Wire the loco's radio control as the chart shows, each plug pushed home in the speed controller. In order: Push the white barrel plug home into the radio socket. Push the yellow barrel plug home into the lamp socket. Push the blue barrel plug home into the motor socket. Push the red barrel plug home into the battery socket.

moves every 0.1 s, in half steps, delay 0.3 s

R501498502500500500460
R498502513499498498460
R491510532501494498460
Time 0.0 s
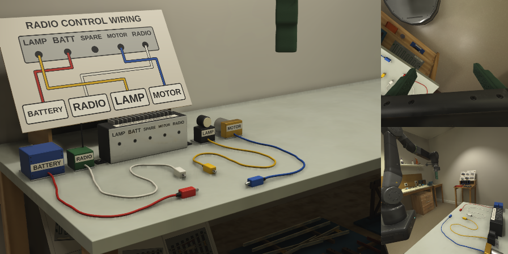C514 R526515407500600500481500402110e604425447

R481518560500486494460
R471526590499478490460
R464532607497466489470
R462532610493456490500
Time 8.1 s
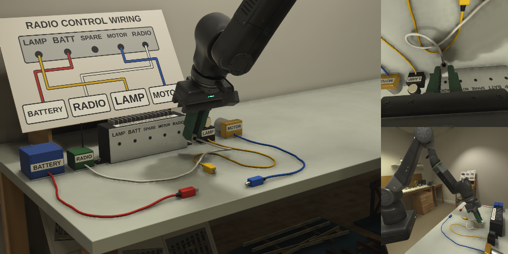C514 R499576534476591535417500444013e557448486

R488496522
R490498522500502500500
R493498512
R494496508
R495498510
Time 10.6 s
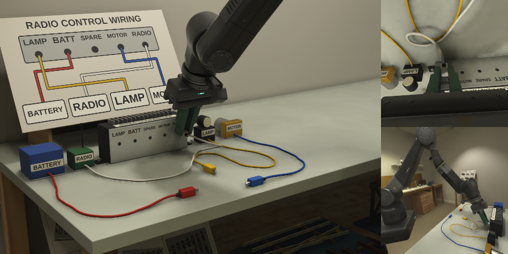C514 R495576541477591535416500445013e555451489

hold
hold
R501496498
R506480492
R510462484500496500500
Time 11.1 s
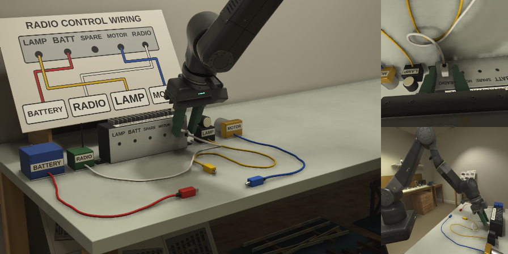C514 R495576541477591535417500445030e555450489

R510458478500474500500
R507462475500452500500
R506470477502446501500
R504480478502448501500
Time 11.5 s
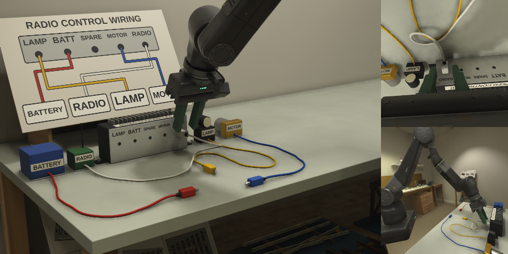C514 R496572539476591534417500444030e558447487

R502486480500448500500
R502490480500450500500
R504492478500448500500
R504492474500446500500
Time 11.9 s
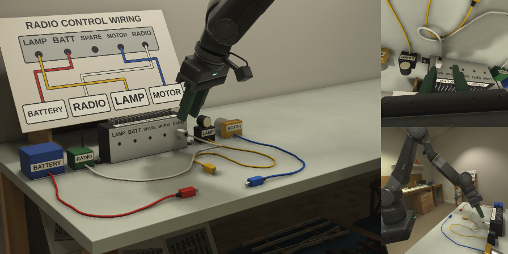C514 R497565534465590524444500417030e565442485

R504492472500440500500
R506494471500436500500
R506496471500430500500
R507496469500424500500
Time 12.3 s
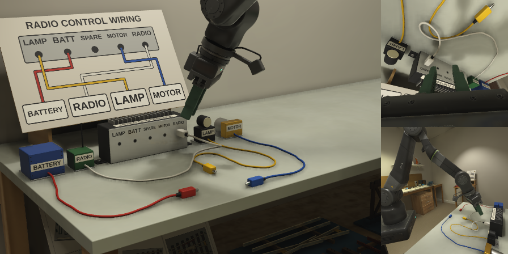C514 R497564530458590509480500402030e569440487

R508496466499420502500
R510498465499418502500
R512498465500416500500
R515500466500416500500
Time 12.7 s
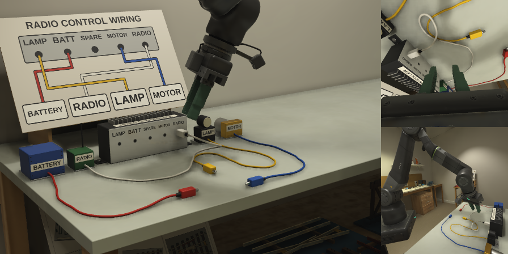C514 R498563523459590486532500405030e570440490

R515504468498416501500
R515508468498416501500
R515514473498416501500
R516520476498416501500
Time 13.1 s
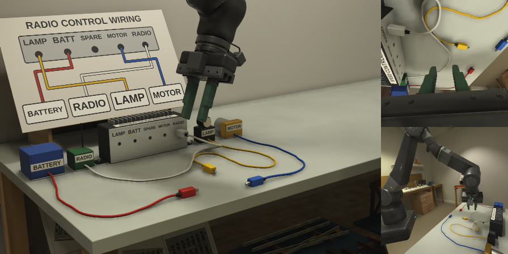C514 R500563516475590464582500443030e566444494

R514528485500418500500
R512530490500426500500
R509526495500444500500
R508518498500464500500
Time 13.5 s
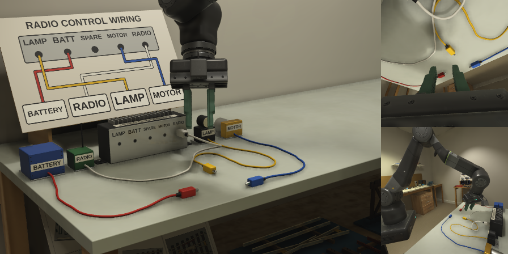C514 R504566510502589455600500504030e557451494

R506510498500484500500
R502502499
hold
hold
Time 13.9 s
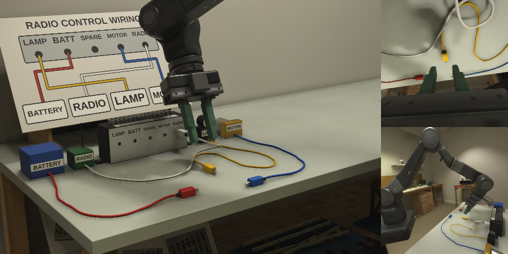C514 R506572509522589460589500546030e550457493

R501512498501498502500
R503528497501496502500
R506544492500494500500
R509548487
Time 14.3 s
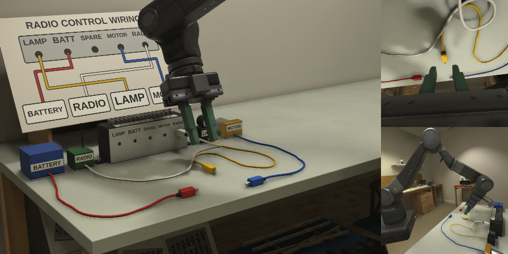C514 R506573509522589460588500548030e549457493

R510538486500498500500
R509524489
hold
hold
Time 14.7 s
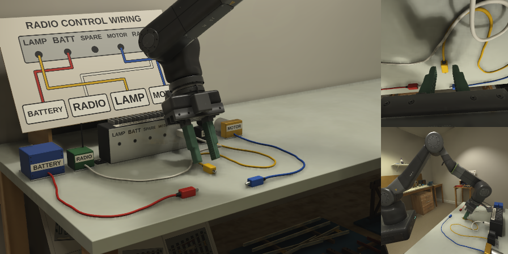C514 R507582507523589461586500551030e546461493

hold
R502500499500500500470
hold
hold
hold
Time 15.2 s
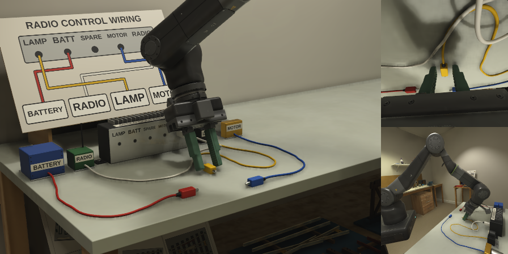C514 R507584506523589461586500551030e545462493

hold
hold
R502488499500502500500
R499468498500506500500
